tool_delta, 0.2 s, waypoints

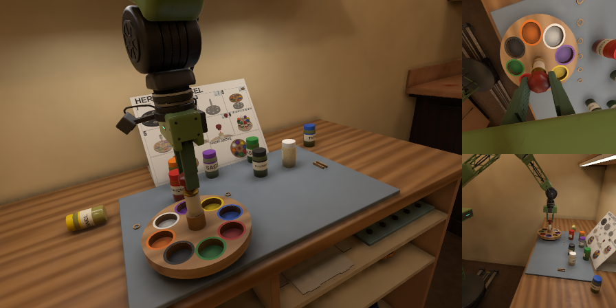R -100 218 397, -1 100 0, -44 0 90, 34. Base. Camera 372, -4 39 92, 99 11 0

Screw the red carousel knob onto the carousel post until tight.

R500500500500500541466 B500500500
